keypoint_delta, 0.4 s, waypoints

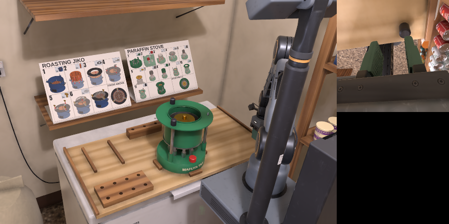R 455 835 1214, -1 100 0, 86 1 51, 38. Base. Camera 925, 3 52 86, 100 -5 0

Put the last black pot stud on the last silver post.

R518522509501501500501500500 B500500500
